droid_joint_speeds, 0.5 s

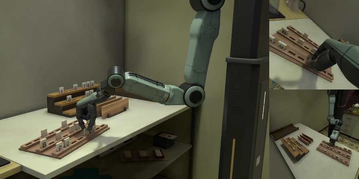R joints -52 2 110 -26 -80 39, 443 342 59, 5 1 -100, 98 17 5, 2, tips 20 41 149, 21 71 151, 8 52 89, -13 49 79. Torso joints 647. Base. Camera -456 1198 477, 59 -78 -20, -80 -60 1

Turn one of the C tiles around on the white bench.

[0.00, 0.00, -0.04, 0.00, 0.04, 0.02, 1.00, 0.001, 0.009, -0.003, 0.001, -0.013, -0.002, 0.000, 0.000, -0.003, 0.000, 0.000, -0.003, 0.000, 0.000, 0.000, 0.000]
